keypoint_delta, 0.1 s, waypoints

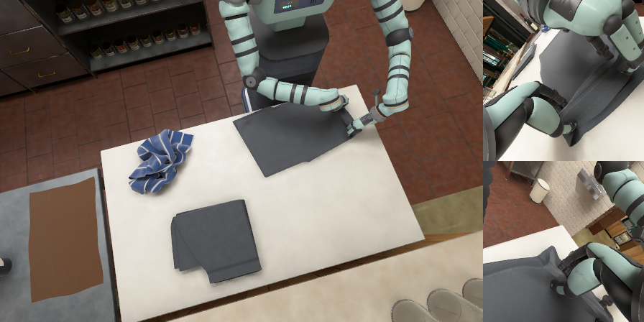R 363 1078 551, 0 100 0, 89 0 46, 17, tips 13 25 104, 17 53 104, 4 56 104. L 425 1079 451, -1 100 0, 89 1 46, 19, tips 14 -25 104, 18 -55 105, 3 -57 105. Base. Camera 1943, -4 96 28, 100 4 0

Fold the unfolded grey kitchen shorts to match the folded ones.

R501504500487500494508500505t500494501i501506501m500503501 L502504499510500506493501497t499506500i500496500m500498500 B500500500
